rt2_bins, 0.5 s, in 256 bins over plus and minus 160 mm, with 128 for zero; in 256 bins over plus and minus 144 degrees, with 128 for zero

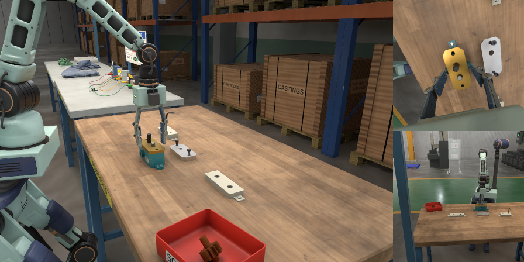R 430 -20 77, 0 0 -100, 96 26 -1, 72. Base. Camera 373 -1008 431, 20 93 -31, 98 -21 0

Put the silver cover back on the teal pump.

0 168 138 166 128 128 128 111 128 128 128
